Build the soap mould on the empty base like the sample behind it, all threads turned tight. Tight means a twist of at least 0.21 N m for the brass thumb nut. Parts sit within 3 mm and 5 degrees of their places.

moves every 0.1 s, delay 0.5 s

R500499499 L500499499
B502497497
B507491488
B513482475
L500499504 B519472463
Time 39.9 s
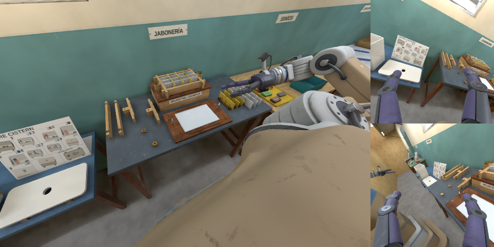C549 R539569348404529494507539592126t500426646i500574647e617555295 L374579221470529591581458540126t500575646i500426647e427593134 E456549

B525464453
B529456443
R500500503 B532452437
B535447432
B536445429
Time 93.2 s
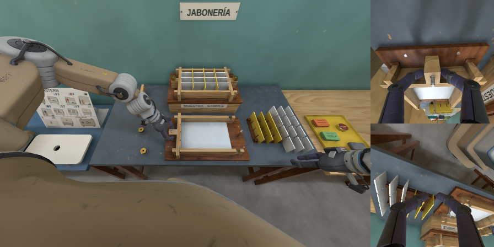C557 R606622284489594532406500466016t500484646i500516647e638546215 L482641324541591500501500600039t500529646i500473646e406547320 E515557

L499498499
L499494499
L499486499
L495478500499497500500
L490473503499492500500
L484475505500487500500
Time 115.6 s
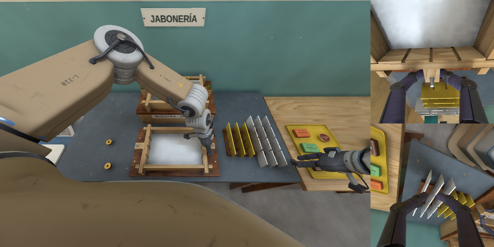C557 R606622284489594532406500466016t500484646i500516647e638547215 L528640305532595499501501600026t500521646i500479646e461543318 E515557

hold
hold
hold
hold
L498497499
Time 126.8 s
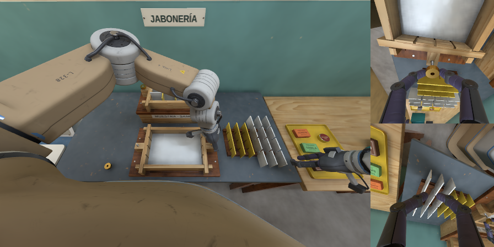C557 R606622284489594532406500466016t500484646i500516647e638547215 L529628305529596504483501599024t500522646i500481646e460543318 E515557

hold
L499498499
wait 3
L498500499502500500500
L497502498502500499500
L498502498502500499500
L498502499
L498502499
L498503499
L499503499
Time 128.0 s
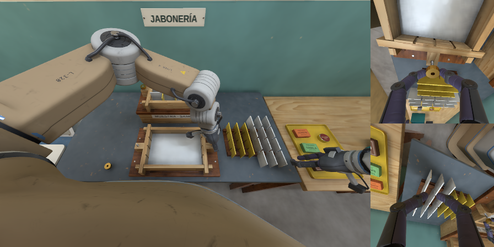C557 R606622284489594532406500466016t500484646i500516647e638547215 L529629305529595505483500599024t500522646i500481646e461543318 E515557

L499503499
L499503500
L499503500
L499503499
L498503499
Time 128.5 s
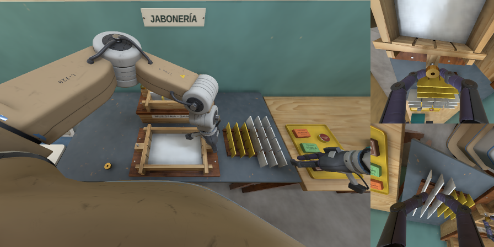C557 R606622284489594532406500466016t500484646i500516647e638547215 L529631305530595506483499599024t500522646i500481646e461545318 E515557

L498501499
hold
hold
Lt500495499i500507498
Lt500501500i500501500
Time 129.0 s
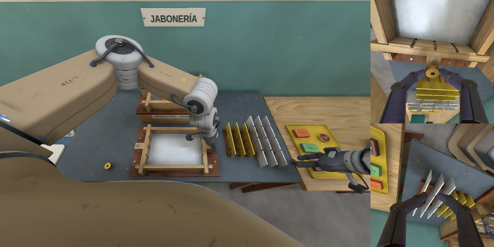C557 R606622284489594532406500466016t500484646i500516647e638547215 L529633305530595506483499599024t500522646i500481646e461546318 E515557

Lt500502500i500498500
Lt500504500i500496500
Lt500506500i500493500
Lt500504500i500493500
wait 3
Li500500501
hold
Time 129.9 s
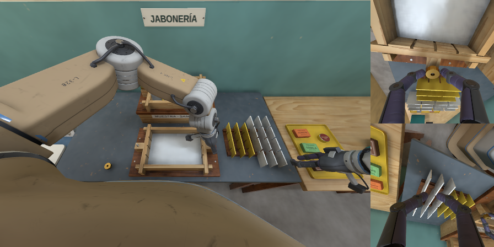C557 R606622284489594532406500466016t500484646i500516647e638547215 L529634305530595506483499599036t500528646i500475646e461547318 E515557

L499498499
L499494499
L499486499
L498479499
L498475499
L499479499
hold
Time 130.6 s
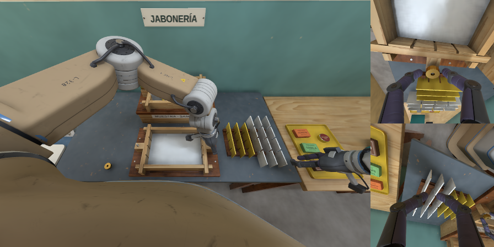C557 R606622284489594532406500466016t500484646i500516647e638547215 L529633305530595506483499599040t500529646i500472647e461546318 E515557

L499497499
hold
hold
B498503503
B491510512
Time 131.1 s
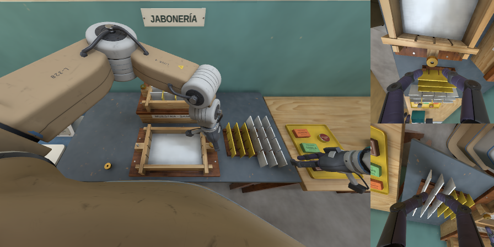C557 R606622284489594532406500466016t500484646i500516647e638547215 L529624305530595506483499599040t500529646i500472647e460540318 E515557

B482521523
B473531534
B467538543
B464541547
B463542547
B465538544
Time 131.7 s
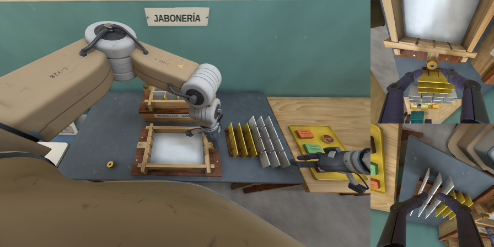C557 R604623283488594532406500466016t500484646i500516647e636546215 L527624305529595506483499599040t500529646i500472647e457540318 E515557

B471533538
B479525528
B488515515
hold
hold
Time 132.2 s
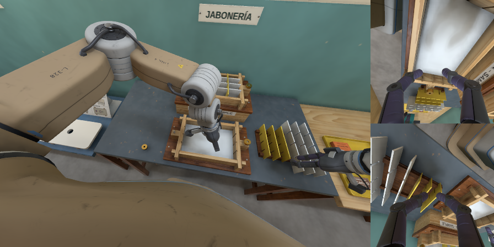C557 R606622284489594532406500466016t500484646i500516647e639546215 L529623305530595506483499599040t500529646i500472647e461540318 E515557

hold
hold
hold
hold
hold
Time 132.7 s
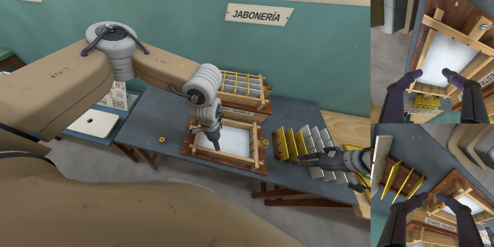C557 R606622284489594532406500466016t500484646i500516647e638547216 L529624305530595506483499599040t500529646i500472647e461540318 E515557

hold
hold
hold
L491500501
L482502503
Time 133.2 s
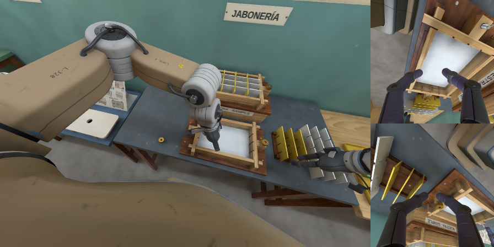C557 R606622284489594532406500466016t500484646i500516647e638547215 L529624305530595506483499599040t500529646i500472647e460540318 E515557

L473505505500501500500
L465507506500502500500
L458509508
L452512509499502500500
L450513510
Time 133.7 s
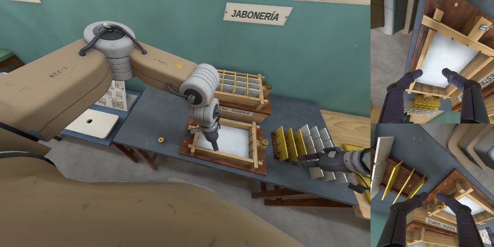C557 R606622284488594532406500466016t500484646i500516647e638547215 L525624306530595506483499599040t500529646i500472647e457541320 E515557

L451514510500502500500
L452514510500502500500e451507498
L452514509499502500500e451506494
L453514509e451505491
L452515509500502500500
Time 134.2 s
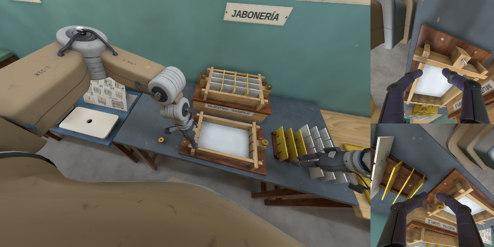C557 R606622284488594532406500466016t500484646i500516647e638547215 L503630311530595505486499599040t500529646i500472647e435545325 E515557

L458513509
L466511507500501500500
L475507505
L483504502
L491502501
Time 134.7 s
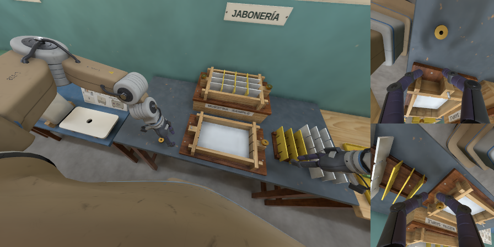C557 R606622284488594532406500466016t500484646i500516647e638546215 L478638316531595503490500600040t500529646i500472647e408548321 E515557

hold
hold
hold
hold
L500504499500501499500
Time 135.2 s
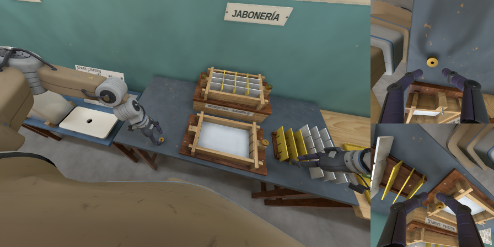C557 R606622284489594532406500466016t500484646i500516647e639546215 L467642319531595503491500600040t500529646i500472647e397550316 E515557

L500509499
L499513499
L499515499
L499513499
L499509499
L499505499
hold
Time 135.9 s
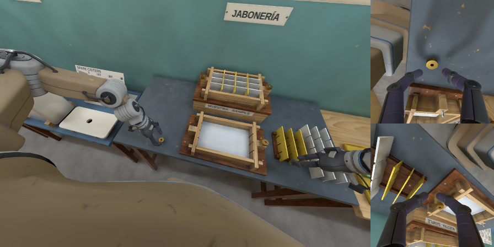C557 R606622284489594532406500466016t500484646i500516647e639546215 L467645319531595502492500600040t500529646i500472647e397552315 E515557

hold
Lt500489500i500506500
hold
Lt500494500i500506500
Li500506500
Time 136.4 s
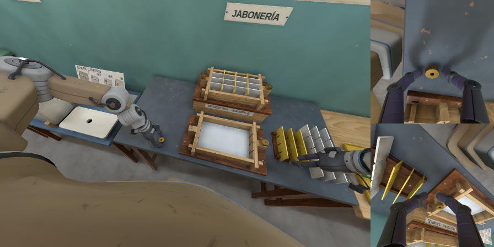C557 R606622284489594532406500466016t500484646i500516647e639546215 L467651319531595502492500600040t500529646i500472647e398555315 E515557

Lt500497499i500504499
Lt500492498i500509497
Lt500488496i500514495
hold
L499496499t500494498i500508497
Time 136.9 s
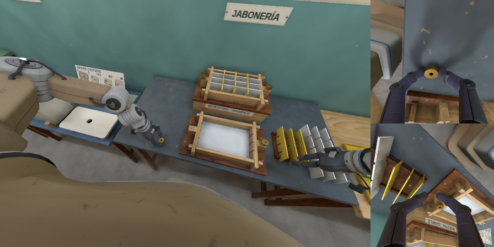C557 R606622284489594532406500466016t500484646i500516647e639546215 L467651319532595502492500600026t500520646i500477647e398555315 E515557

L499491499t500496499i500507498
L499486499
L499481499t500495498
L500480499e501485503
L499483499t500493498i500510497e501488502
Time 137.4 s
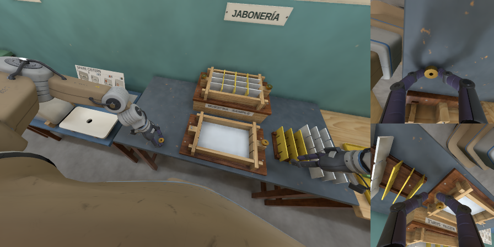C557 R606622284489594532406500466016t500484646i500516647e639546215 L467651319531595503492500600023t500518646i500478647e397555315 E515557

L499488500t500492497i500512496
Lt500491497i500513496
Lt500490496i500515495
L500499499i500517494
Lt500490496
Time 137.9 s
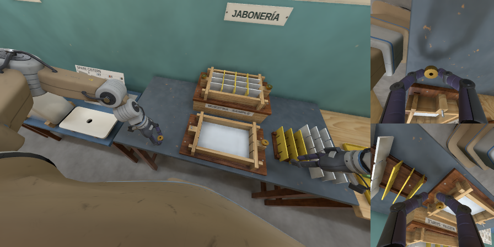C557 R606622284489594532406500466016t500484646i500516647e639547215 L467642319532595503492500600023t500518646i500478647e396550316 E515557

L503497500500501500500
L508493502500502500500
L516487504500504500500
L524483506500506500500
L532479508500508500500
L537476510500510501500
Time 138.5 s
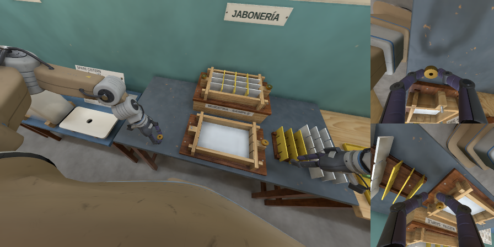C557 R606622284489594532406500466016t500484646i500516647e639547215 L467641319531595502492500600023t500517646i500478646e397549316 E515557

L540475510500511501500
L543475511500511500500
L543478511500510499500e543484507
L541482511500510500500
L534491509500509500500
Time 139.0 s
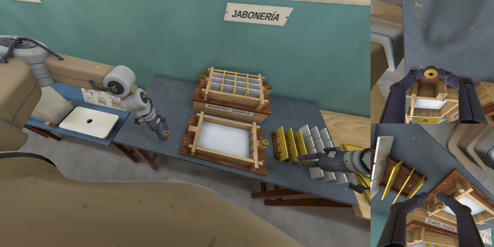C557 R606622284489594532406500466016t500484646i500516647e639547215 L479634322531595499503500600022t500517646i500478646e410544322 E515557

L521506505500506500500t500492497i500514495
L509514502501503499500t500493497i500512496
L502512501t500491497i500514496
L499506500t500490496i500515495
Lt500493498i500510497
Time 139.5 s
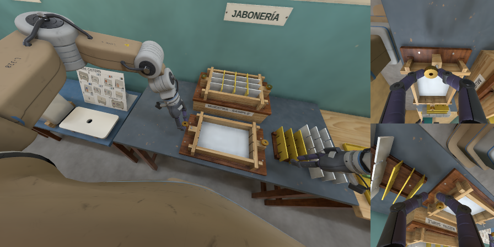C557 R606622284489594532406500466016t500484646i500516647e638547215 L502623328530595492522501597022t500517646i500478646e432537325 E515557

Lt500496499i500507498
hold
hold
Lt500495498
hold
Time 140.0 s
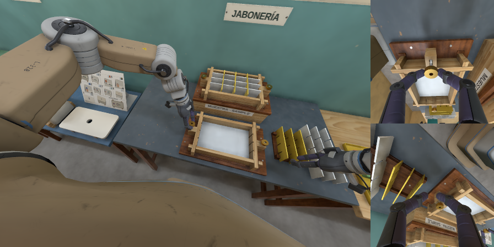C557 R606622284489594532406500466016t500484646i500516647e638547215 L506628330530595491526501596023t500518646i500478646e436540324 E515557

hold
L498500499
L498502498501500500500
L498503498
L498503499
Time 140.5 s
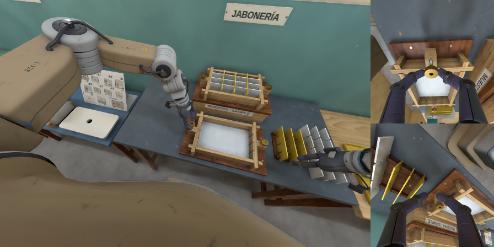C557 R606622284489594532406500466016t500484646i500516647e638547215 L506628330530595492526500596024t500519646i500478646e436540325 E515557

L498502499
L498502499
L499503499
L499503499
L499503499
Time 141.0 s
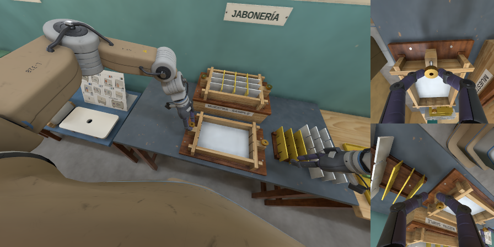C557 R606622284489594532406500466016t500484646i500516647e638547215 L506630329530595492526499596024t500519646i500478646e436541325 E515557

L498504499
L499503499
L499502499
L499501499
hold
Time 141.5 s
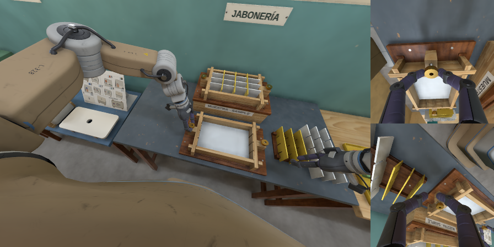C557 R606622284489594532406500466016t500484646i500516647e638547215 L506632329530595492526500596024t500519646i500478646e436543324 E515557

hold
R505496502500503500500 Lt500497499i500503499
R514494505500506500500 Lt500499500i500500501
R523492509500511500500 Lt500502500i500498500
R530492512499514499500 Lt500504500i500496500
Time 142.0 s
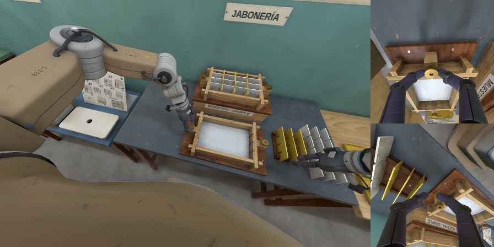C557 R606622284489594532406500466016t500484646i500516647e638547215 L506634329530595492526500596024t500519646i500478646e436544324 E515557

R537498515499517499500 Lt500509500i500493500
R541505517500519499500 L498497500t500508500i500495500
R543512517500520499500 L498490500t500505500i500498500
R542517516499519499500 L497482499500499500500
R537518514499517499500 L488477499500496500500
R532516513500515498500 L475477499500492500500
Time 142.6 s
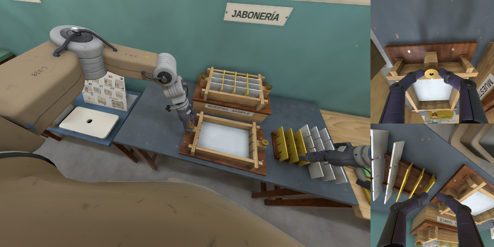C557 R618620288494594533401500483016t500484646i500516647e638546216 L506634329530595492526500596030t500522646i500475647e436544324 E515557

R523511509500511498500 L462484500500487499500
R514506505500507498500 L453493500499483499500
R506503502501504499500 L449497500499482499500e451498491
R501500500 L448498500499482500500
L450498500500482500500
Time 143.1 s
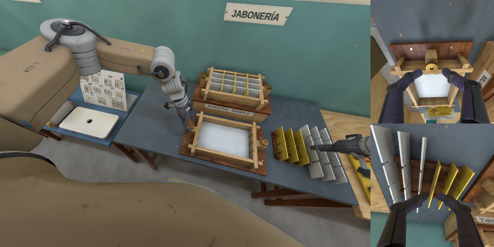C557 R640628297505595531401500517016t500484646i500516647e637550224 L503626329530595494522499598040t500529646i500472647e429539325 E515557

L449499500500481499500
L450499500499482499500
L450499500499482500500
L449498500500482500500
L451498499500482500500
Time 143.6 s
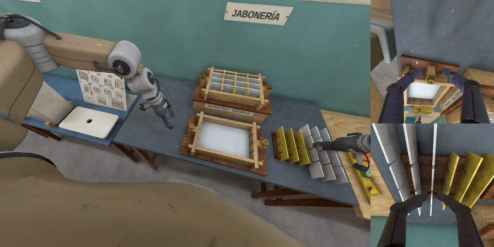C557 R646631300509595531403501526016t500484646i500516647e637552226 L478623330532595504490499600040t500529646i500472647e402538319 E515557

L453499500500483500500
L457499500500485499500
L465499500500487499500
L474499500500490500500
L486499500
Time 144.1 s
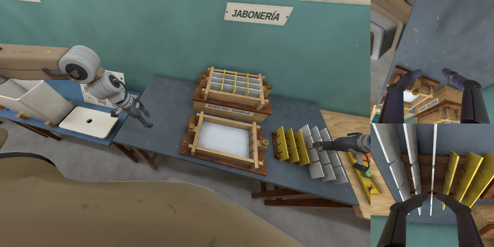C557 R647631300509595531403501526016t500484646i500516647e637552226 L451622331530594515457500590040t500529646i500472647e379539303 E515557

hold
hold
hold
hold
hold
